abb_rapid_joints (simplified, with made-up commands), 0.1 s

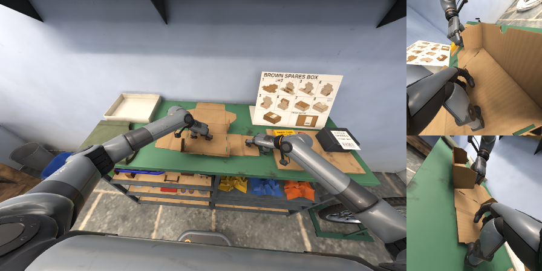R joints 10 56 -26 107 72 -42 -37, 553 -240 12, 23 6 -97, 52 83 18, 30, tips 16 14 109, 27 77 109, 6 44 75, -13 41 67. L joints 45 36 -53 83 80 -53 -53, 609 49 4, 18 -1 -98, -4 100 -2, 28, tips 17 -16 108, 27 -77 108, 6 -44 75, -13 -40 67. Torso joints 718. Base. Head 4 50. Camera 121 5 609, 64 5 -76, 7 -100 0
T_ROB_R: MoveAbsJ [9.6,56.2,-26.3,107.1,72.0,-41.8,-37.3], v10, fine, tool0;
T_ROB_R: g_MoveTo 29.6;
T_ROB_R: Set_thumb [16.2,14.1,108.7];
T_ROB_R: Set_index [26.7,77.0,108.8];
T_ROB_R: Set_middle [5.6,43.5,75.3];
T_ROB_R: Set_ring [-13.1,40.5,67.0];
T_ROB_L: MoveAbsJ [45.2,36.3,-52.7,82.7,79.8,-53.2,-53.0], v10, fine, tool0;
T_ROB_L: g_MoveTo 28.2;
T_ROB_L: Set_thumb [16.9,-15.6,107.8];
T_ROB_L: Set_index [26.7,-76.8,108.5];
T_ROB_L: Set_middle [5.6,-43.7,74.8];
T_ROB_L: Set_ring [-13.1,-40.1,67.1];
Set_torso [718.0];
Set_base [0.0,0.0,0.0];
Set_head [4.1,50.1];

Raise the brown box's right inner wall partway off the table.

T_ROB_R: MoveAbsJ [8.0,56.3,-23.2,108.0,77.9,-39.4,-41.2], v150, fine, tool0;
T_ROB_R: g_MoveTo 26.0;
T_ROB_R: Set_thumb [20.0,18.1,106.7];
T_ROB_R: Set_index [26.8,76.9,108.9];
T_ROB_R: Set_middle [5.6,43.7,74.9];
T_ROB_R: Set_ring [-13.1,39.7,66.8];
T_ROB_L: MoveAbsJ [45.2,34.9,-54.0,80.2,79.0,-52.8,-53.8], v150, fine, tool0;
T_ROB_L: g_MoveTo 35.1;
T_ROB_L: Set_thumb [16.8,-15.2,108.7];
T_ROB_L: Set_index [27.8,-89.3,114.3];
T_ROB_L: Set_middle [5.6,-43.7,74.7];
T_ROB_L: Set_ring [-13.1,-40.1,67.2];
Set_torso [717.1];
